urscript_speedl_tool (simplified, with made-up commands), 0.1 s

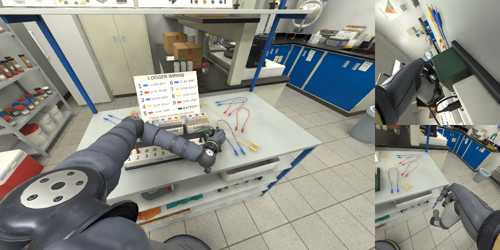R 489 270 146, -30 94 18, 51 0 86, 15, tips 17 26 106, 17 68 108, 6 44 74, -9 40 66, -22 39 60. L 133 483 479, -22 24 95, -97 -1 -22, 0, tips 14 -36 106, 19 -57 108, 6 -45 63, -10 -43 56, -22 -42 51. Base. Head 31 42. Camera 570, 0 67 74, 100 0 0

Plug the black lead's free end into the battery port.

right: speedl(in_tool([0.000, 0.000, 0.000, 0.00, 0.00, 0.00]), a=5)
right: rq_move(215)
right: set_thumb([0.000, 0.000, 0.000])
right: set_index([0.000, 0.000, 0.000])
right: set_middle([0.000, 0.000, 0.000])
right: set_ring([0.000, 0.000, 0.000])
right: set_little([0.000, 0.000, 0.000])
left: speedl(in_tool([0.000, 0.000, 0.000, 0.00, 0.00, 0.00]), a=5)
left: rq_move(247)
left: set_thumb([0.001, 0.015, 0.014])
left: set_index([0.001, -0.016, 0.003])
left: set_middle([0.000, 0.000, 0.000])
left: set_ring([0.000, 0.000, 0.000])
left: set_little([0.000, 0.000, 0.000])
set_base([0.000, 0.000, 0.00])
set_head([0.00, 0.00])
